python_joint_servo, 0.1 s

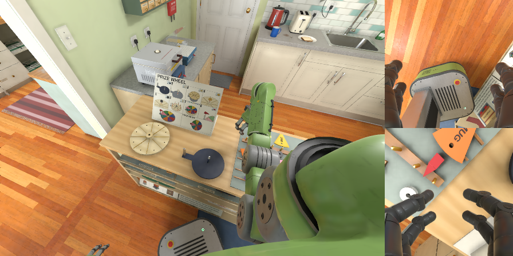R joints 36 1 71 34 131 135 0, 467 -448 976, 0 1 -100, -7 100 1, 40, tips 18 -28 146, 18 28 146, -18 28 146, -18 -28 146. L joints 68 -30 24 84 153 91 -113, 165 426 681, 0 0 -100, 95 -30 0, 126, tips 18 74 147, 18 -74 147, -18 -74 147, -18 74 147. Torso joints 771. Base. Head -20 52. Camera 103 8 1614, 58 -23 -79, -34 -94 2
right.servo_j([0.623, 0.013, 1.233, 0.593, 2.281, 2.362, 0.001])
right.gripper.move(0.040)
right.move_thumb(0.018, -0.028, 0.146)
right.move_index(0.018, 0.028, 0.146)
right.move_middle(-0.018, 0.028, 0.146)
right.move_ring(-0.018, -0.028, 0.146)
left.servo_j([1.195, -0.519, 0.413, 1.459, 2.669, 1.586, -1.974])
left.gripper.move(0.126)
left.move_thumb(0.018, 0.074, 0.147)
left.move_index(0.018, -0.074, 0.147)
left.move_middle(-0.018, -0.074, 0.147)
left.move_ring(-0.018, 0.074, 0.147)
torso.move(0.771)
base.move(0.000, 0.000, 0.000)
head.move(-0.348, 0.910)

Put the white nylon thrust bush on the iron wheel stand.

right.servo_j([0.686, 0.247, 1.029, 0.510, 2.349, 2.251, 0.000])
right.gripper.move(0.041)
right.move_index(0.018, 0.028, 0.147)
right.move_middle(-0.018, 0.028, 0.147)
right.move_ring(-0.018, -0.028, 0.147)
